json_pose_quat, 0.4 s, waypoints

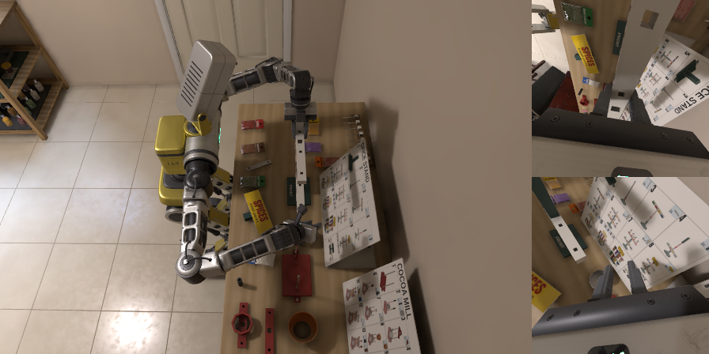R 445 -353 217, 55 52 -66, 83 -44 34, 26. L 412 -54 340, -1 -34 -94, 100 -3 0, 29. Base. Camera 310 -916 1402, -2 54 -84, 100 -2 -4
{"right": {"position": [0.445, -0.353, 0.217], "rotation": [0.058, -0.744, -0.524, -0.410], "gripper": 0.026}, "left": {"position": [0.412, -0.054, 0.340], "rotation": [0.121, 0.707, 0.686, -0.122], "gripper": 0.029}, "base": [0.000, 0.000, 0.000]}

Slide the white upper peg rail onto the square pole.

{"left": {"position": [0.420, -0.055, 0.320], "rotation": [0.122, 0.708, 0.686, -0.119], "gripper": 0.000}}
